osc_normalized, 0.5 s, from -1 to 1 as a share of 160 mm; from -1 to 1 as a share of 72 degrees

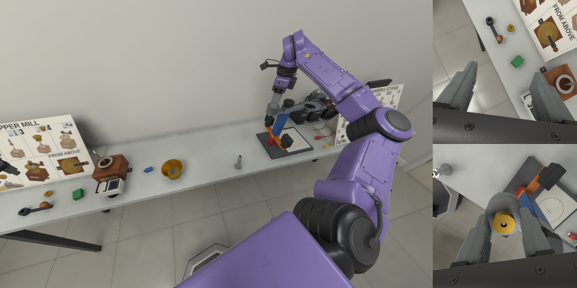R 480 -525 305, 0 0 -100, 54 -84 0, 39. L 528 377 324, 44 38 -81, 66 -75 0, 70. Base. Camera 119 -37 659, 58 -31 -75, -48 -88 0

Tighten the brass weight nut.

[0.002, 0.000, -0.001, 0.000, 0.000, 0.006, 1.00, 0.000, 0.000, 0.000, 0.000, 0.000, 0.000, -0.49, 0.000, 0.000, 0.000]
